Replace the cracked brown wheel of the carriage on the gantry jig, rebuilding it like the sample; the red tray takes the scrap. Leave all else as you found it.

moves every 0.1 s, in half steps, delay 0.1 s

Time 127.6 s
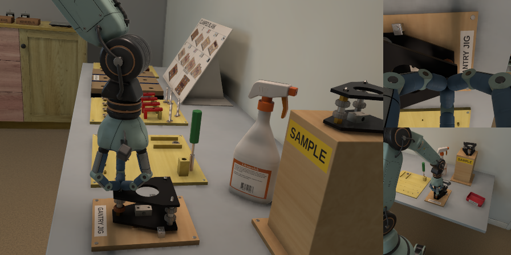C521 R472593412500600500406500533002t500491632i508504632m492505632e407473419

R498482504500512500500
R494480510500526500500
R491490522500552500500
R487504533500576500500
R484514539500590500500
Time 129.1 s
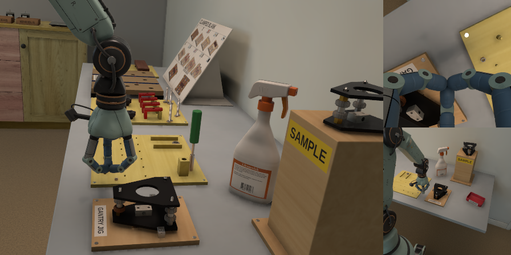C521 R461598438500600500576500565002t500491632i508504632m492504632e403472426

R482516543500604500500
R482516543500602500500
R482516541502598500500
R485520533502584500500
R489526526500566500500
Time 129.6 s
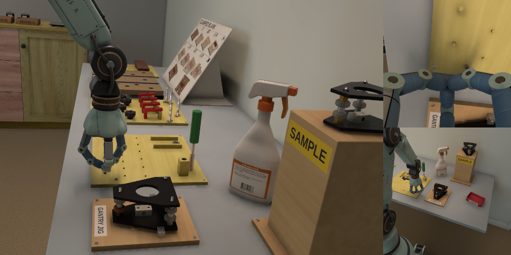C521 R456603450500600500597500476002t500491632i508504632m492504632e404473431

R493530516500540500500
R496532508500518500500
R498526500
R500514500
R500506500
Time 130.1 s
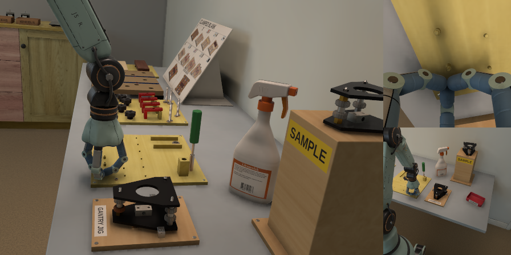C521 R454610453500600500583500445002t500491632i508504632m492504632e409477434

hold
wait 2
Rt500502499i497498498m503498498
Rt500499500i499500500m501500500
Rt500498500i502501500m498501500
Rt500495500i504502500m496502500
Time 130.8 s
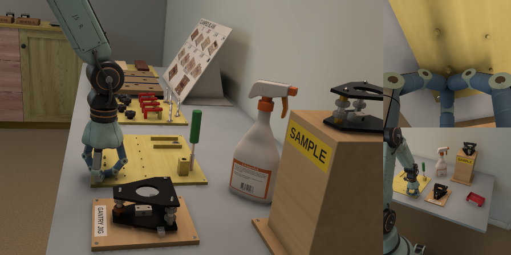C521 R454611454500600500584500445002t500490632i508504632m492504633e409477434

Ri505503500m495503500
hold
hold
Rt500499500
R500492500
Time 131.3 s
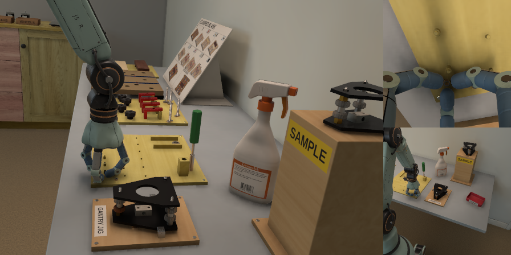C521 R454611454500600500584500445013t500486632i513507632m488507632e409477434

R500480500
R510468494500514500500
R527458481500538498500
R547454468500562500500
R564460457500584500500
